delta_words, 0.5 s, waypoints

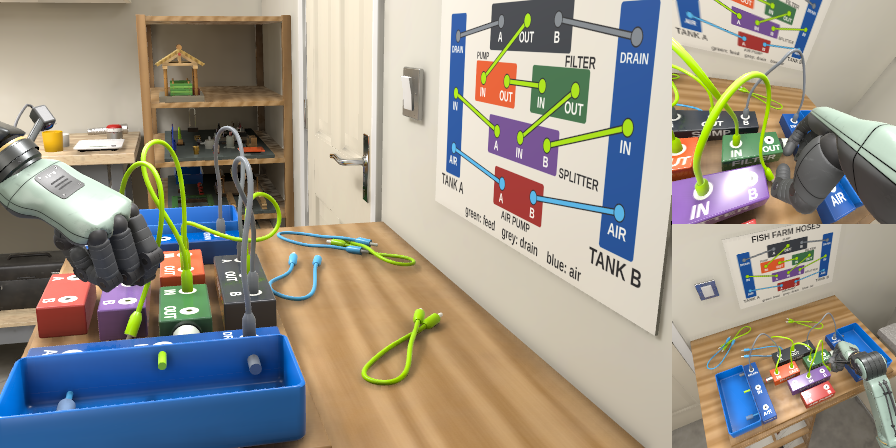R -245 277 782, 16 96 25, 91 -4 -42, 6, tips 22 39 128, 24 74 130, 8 52 89, -13 49 80. Base. Camera 371, 0 25 97, 100 0 0

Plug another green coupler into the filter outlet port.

R right 13 down 35 away 27 tipaway 4 tipleft 1t500500500i500500500m500500500r500500499 B500500500
